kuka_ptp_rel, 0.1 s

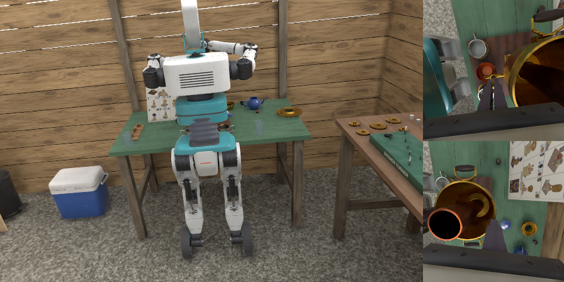R joints 94 16 -81 88 -87 100 -9, 463 -35 1016, 0 0 -100, 99 -16 0, 0. L joints 94 10 -94 123 91 -85 23, 261 -9 930, 0 0 -100, 100 0 0, 5. Torso joints 371. Base. Camera -1606 -114 1619, 89 4 -45, 0 -100 -10

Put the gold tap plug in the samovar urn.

R: PTP_REL {A1 -0.30, A2 0.06, A3 -0.18, A4 0.16, A5 -0.26, A6 -0.28, A7 0.04}
R: GRIP(0.3)
L: PTP_REL {A1 -0.17, A2 -0.03, A3 -0.22, A4 0.01, A5 -0.28, A6 0.12, A7 0.05}
L: GRIP(0.0)
